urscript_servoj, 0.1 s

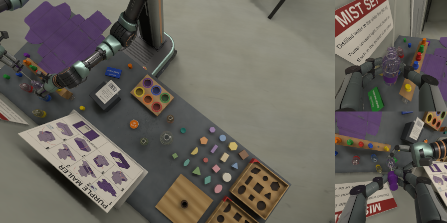R joints 66 -14 53 17 -107 -85, 683 -17 352, 11 40 -91, -25 89 37, 12, tips 0 -14 144, 12 15 146, -12 16 146. L joints 31 -6 77 37 -71 19, 696 43 225, 52 -65 -56, -85 -44 -29, 30, tips 0 24 144, 12 -24 146, -12 -24 146. Torso joints 843. Base. Camera 562 696 1303, -13 -10 -99, -62 78 0
servoj([1.1443, -0.2374, 0.9219, 0.2973, -1.8594, -1.4834]) # right
rq_move(231) # right
set_thumb([0.000, -0.014, 0.144]) # right
set_index([0.012, 0.015, 0.146]) # right
set_middle([-0.012, 0.016, 0.146]) # right
servoj([0.5448, -0.1039, 1.3505, 0.6430, -1.2315, 0.3368]) # left
rq_move(194) # left
set_thumb([0.000, 0.024, 0.144]) # left
set_index([0.012, -0.024, 0.146]) # left
set_middle([-0.012, -0.024, 0.146]) # left
set_torso([0.843])
set_base([0.000, 0.000, 0.0000])

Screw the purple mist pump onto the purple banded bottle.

servoj([1.1300, -0.2467, 0.9141, 0.2860, -1.8367, -1.4865]) # right
rq_move(254) # right
set_thumb([0.000, 0.012, 0.130]) # right
set_index([0.012, -0.009, 0.135]) # right
set_middle([-0.012, -0.011, 0.133]) # right
rq_move(223) # left
set_thumb([0.000, -0.006, 0.130]) # left
set_index([0.012, 0.000, 0.137]) # left
set_middle([-0.012, -0.001, 0.138]) # left
set_base([0.000, 0.000, -0.0004])
